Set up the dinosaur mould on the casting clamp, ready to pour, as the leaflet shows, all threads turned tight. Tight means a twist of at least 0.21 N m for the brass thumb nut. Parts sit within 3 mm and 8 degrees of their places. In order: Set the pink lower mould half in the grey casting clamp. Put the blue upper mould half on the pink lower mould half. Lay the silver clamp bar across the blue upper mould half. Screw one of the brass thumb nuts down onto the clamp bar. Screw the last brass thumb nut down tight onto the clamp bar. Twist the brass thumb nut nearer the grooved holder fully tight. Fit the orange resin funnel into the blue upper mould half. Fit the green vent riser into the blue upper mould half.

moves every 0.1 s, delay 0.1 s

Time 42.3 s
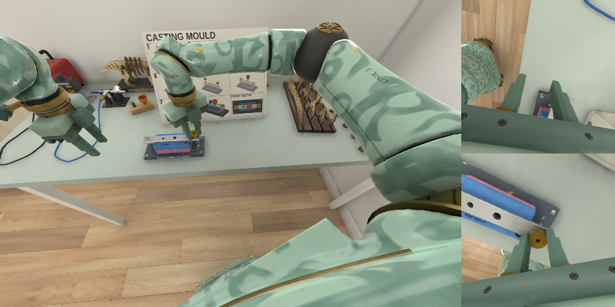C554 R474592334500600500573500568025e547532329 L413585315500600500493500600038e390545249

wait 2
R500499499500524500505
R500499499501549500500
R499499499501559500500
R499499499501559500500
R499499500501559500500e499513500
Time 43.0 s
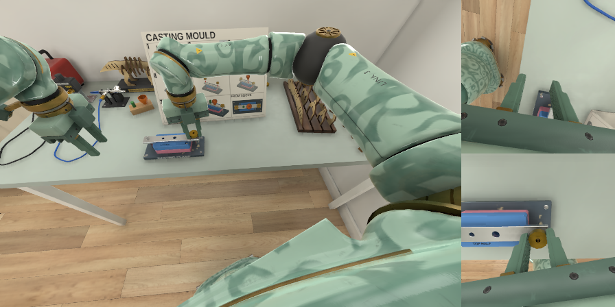C554 R474592334500600500600500507025e547535329 L413585315500600500493500600038e390545248

R499499500501559500500
R499499500501559500500
R499499500501559500500
R499500500501560500500
R499500501501560500500e498515499
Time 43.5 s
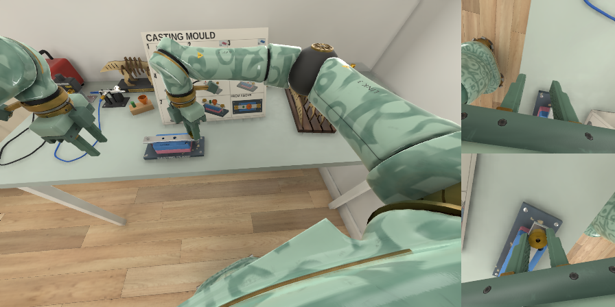C554 R474593334501600500561500420025e547541329 L413585315500600500493500600038e390545248

R499500501501559500500
R499500501501559500500
R499500501501559500500
R499500501502559500500
R499500502502559500500e499505499
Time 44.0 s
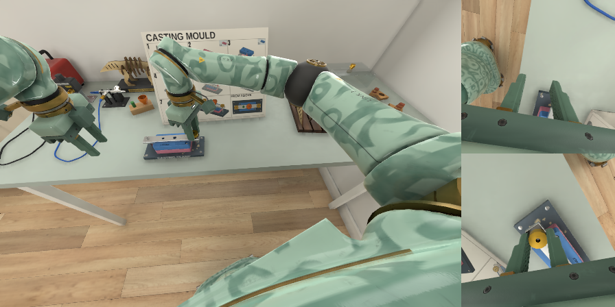C554 R474592334500600499446500416025e546549328 L413585315500600500493500600038e390545249

R499500502501559500500e499501500
R500500502501559500500e500499500
R500500502502560500500e500498500
R500500502502560499500e500498500
R500500501501559499500e499500500
